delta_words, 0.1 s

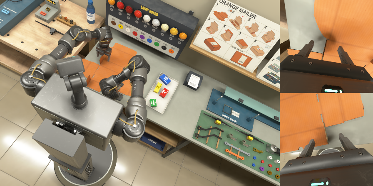R 73 1329 660, 18 88 44, 93 0 -37, 80. L -46 1333 982, -1 100 -3, 93 0 -37, 80. Base. Camera 1369, 16 88 46, 98 -18 0

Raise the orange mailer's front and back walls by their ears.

R right 0 tipaway 0 L right 0 tipaway 0
